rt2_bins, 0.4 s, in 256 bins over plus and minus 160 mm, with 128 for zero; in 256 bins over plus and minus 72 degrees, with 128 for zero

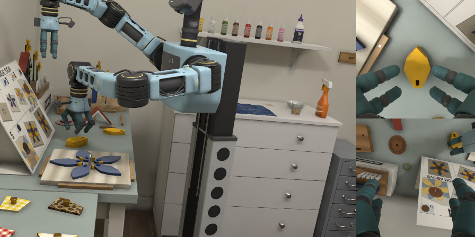R 545 -163 1152, 0 0 -100, 0 100 0, 112, tips 19 -66 131, 19 66 131, -19 66 131, -19 -66 131. L 450 27 900, 0 1 -100, 42 -91 -1, 41, tips 19 29 113, 19 -29 113, -19 -29 113, -19 29 113. Base. Camera 632 1396 1355, -37 -89 -26, -93 35 12

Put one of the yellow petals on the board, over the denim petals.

0 128 128 128 128 128 128 0 128 128 128 128 128 128 128 128 128 128 128 128 129 127 127 127 128 129 161 128 128 128 128 128 128 128 128 128 128 128 128 128 128 128
